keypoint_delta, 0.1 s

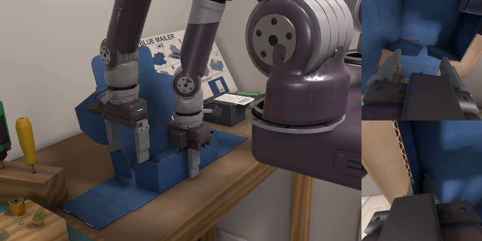R 1 436 828, -1 100 1, -77 -1 63, 13. L -137 358 792, -2 100 2, 75 2 -66, 84. Base. Camera 1300, -2 35 94, 100 5 0

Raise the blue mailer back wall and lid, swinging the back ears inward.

R499510501502499498502500498 L502510496498498504513503491 B500500500
